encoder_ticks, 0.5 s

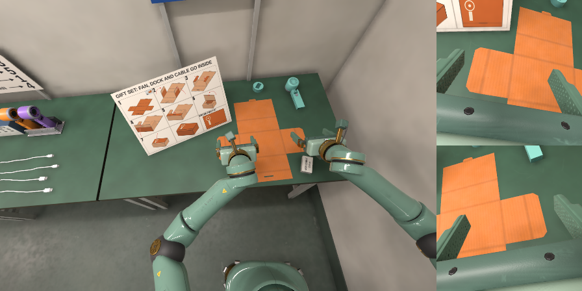R joints 62 19 -56 86 40 -79 -109, 677 -87 161, 77 12 -62, 12 -99 -4, 110. L joints 55 29 -49 99 40 -92 -97, 647 182 162, 78 6 -62, 10 -99 4, 110. Torso joints 318. Base. Camera 330 202 804, 42 6 -90, 2 -100 -6
2752,2266,1409,3031,2507,1149,811,110,2670,2372,1485,3175,2502,1006,945,110,318,0,0,2048

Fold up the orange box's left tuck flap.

2785,2286,1403,3092,2532,1097,850,110,2694,2392,1493,3236,2530,956,976,110,269,0,0,2048
